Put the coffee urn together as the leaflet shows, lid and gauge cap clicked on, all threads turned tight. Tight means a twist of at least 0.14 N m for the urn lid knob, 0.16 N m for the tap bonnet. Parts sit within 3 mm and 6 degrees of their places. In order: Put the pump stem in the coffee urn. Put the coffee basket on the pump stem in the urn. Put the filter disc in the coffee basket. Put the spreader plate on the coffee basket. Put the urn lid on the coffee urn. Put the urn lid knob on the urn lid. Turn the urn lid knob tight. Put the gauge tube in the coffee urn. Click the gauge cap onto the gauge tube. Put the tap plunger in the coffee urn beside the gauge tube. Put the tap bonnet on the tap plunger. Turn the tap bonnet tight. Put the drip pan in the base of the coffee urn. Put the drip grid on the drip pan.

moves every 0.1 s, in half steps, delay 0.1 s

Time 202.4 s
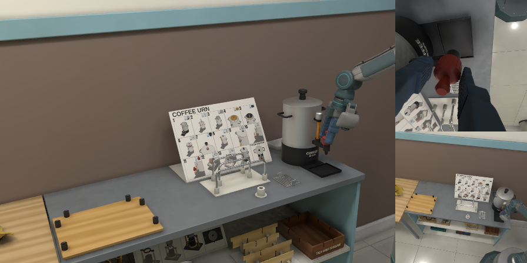C520 R626651621474597499503500400044e702547560

R492498504500558500500
R488498507502578500490
R488498510502588500490
R490498512501594502490
R492498514502596503500
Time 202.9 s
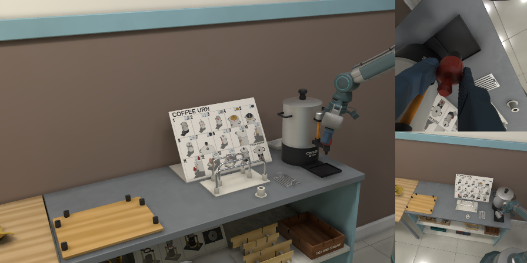C520 R624651622479597512450500413036e702547559

R495498515503594503500
R497498516503594503500
R502498517502596501500
R504498518501594503500
R506498515504582503500
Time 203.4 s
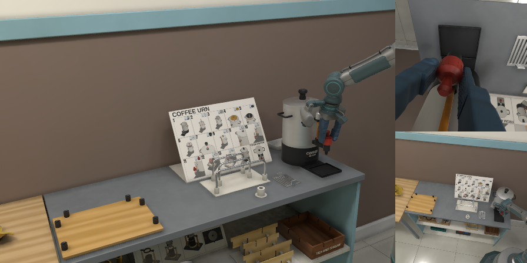C520 R623652627499597524400501495036e693549563

R506498512504564502500
R505498507502536502500
hold
R501498502503502501500
hold
